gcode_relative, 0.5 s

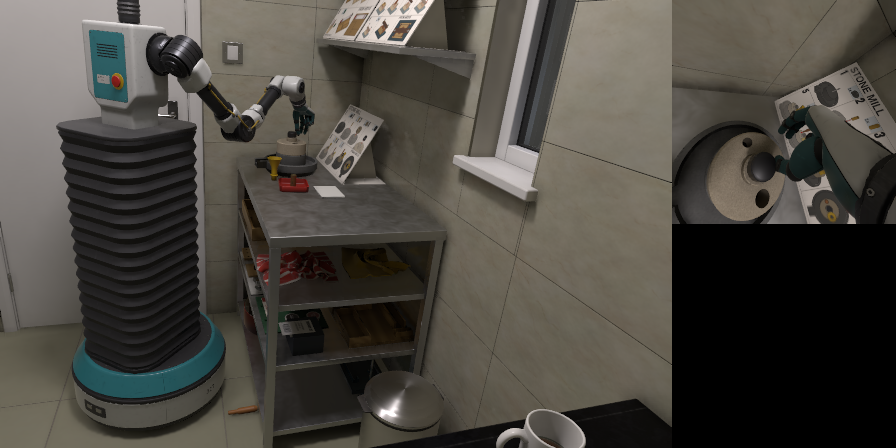R 620 -279 1005, 0 1 -100, 100 3 0, 36, tips 12 28 123, 24 78 125, 6 79 126, -10 40 66, -22 40 59. Base. Camera -1176 -1223 1390, 86 35 -36, 41 -91 8

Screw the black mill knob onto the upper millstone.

G91 G1 X-25.0 Y16.3 Z0.4 A0.0 B0.0 C0.0 S54.0
M100 (thumb) 3.1 -8.6 0.7
M100 (base) -0.3 -0.2 0.0
